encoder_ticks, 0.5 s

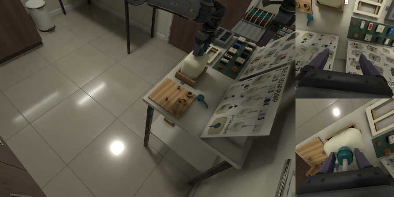R joints -12 16 -44 99 -14 -78 77, 222 -58 962, 0 0 -100, 29 96 1, 60. L joints 9 -4 -22 89 -2 -99 24, 458 73 1091, 0 0 -100, 0 100 0, 94. Torso joints 756. Base. Camera 422 -800 1505, -32 47 -82, 78 63 6
1910,2231,1547,3174,1888,1156,2922,60,2154,2001,1802,3064,2024,916,2321,94,756,0,0,2048

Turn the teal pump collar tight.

1992,2256,1518,3147,1574,1181,2567,60,2154,2001,1802,3064,2024,916,2321,94,756,0,0,2048
